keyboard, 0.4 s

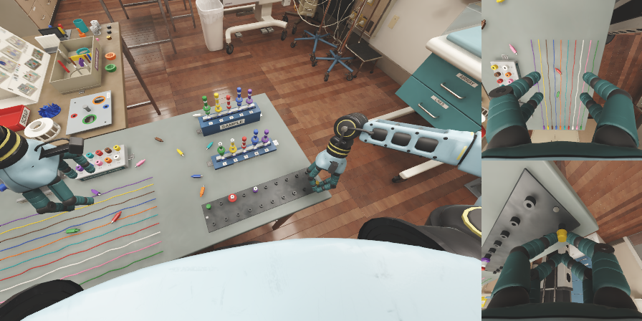R 261 568 227, -16 90 -41, 93 0 -37, 8, tips 19 -11 129, 19 13 131, -19 4 130, -19 -5 130. L -344 355 139, 0 100 0, 35 0 -94, 61, tips 18 38 131, 19 -39 131, -19 -38 131, -19 38 131. Base. Head -10 60. Camera 609, 0 87 50, 100 0 0

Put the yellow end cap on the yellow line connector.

R> a29 r53 w9 x8 thumb 0 -1 1
